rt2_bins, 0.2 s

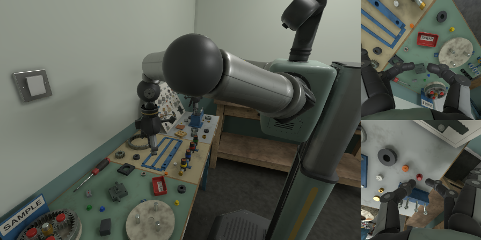R 632 -427 40, 0 -1 -100, 65 -76 1, 19, tips 0 -20 144, 23 100 131, 0 17 146, -23 103 129. L 468 359 173, -1 1 -100, -74 67 1, 23, tips 0 22 129, 23 -103 129, 0 -20 131, -23 -101 131. Base. Camera 120 790 553, 43 -80 -42, -88 -48 3

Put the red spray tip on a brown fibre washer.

0 127 129 125 128 128 128 214 128 128 128 128 128 128 128 128 128 128 128 128 128 128 128 128 128 128 207 128 128 128 128 128 128 128 128 128 128 128 128 128 128 128
